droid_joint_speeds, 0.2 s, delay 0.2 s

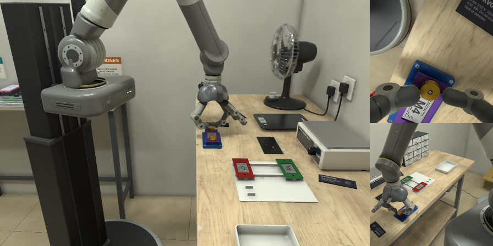R joints -12 30 18 123 -28 33 -6, 448 206 39, 0 0 -100, 74 67 0, 25, tips 0 -26 158, 30 125 157, 0 23 160, -30 125 157. Torso joints 823. Camera 705 -758 459, -33 87 -38, 94 35 -1

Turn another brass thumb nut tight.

[0.43, 0.11, 0.47, -0.01, -0.45, 0.14, -1.77, 0.84, 0.000, 0.000, 0.000, 0.000, 0.000, 0.000, 0.000, 0.000, 0.000, 0.000, 0.000, 0.000, 0.000]
